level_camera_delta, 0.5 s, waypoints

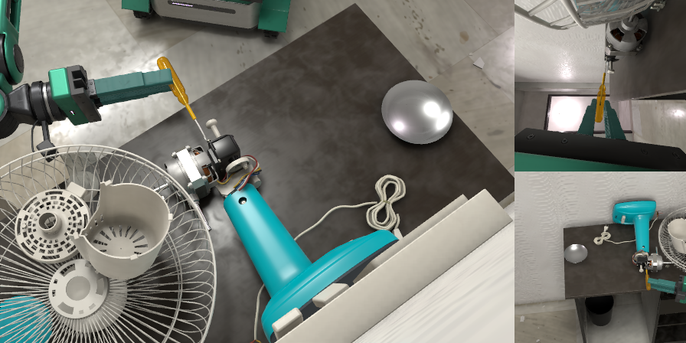R -151 820 459, 97 4 23, -7 99 12, 17. Camera 901, 0 94 35, 100 0 0

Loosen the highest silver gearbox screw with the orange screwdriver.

R502502496499501500483
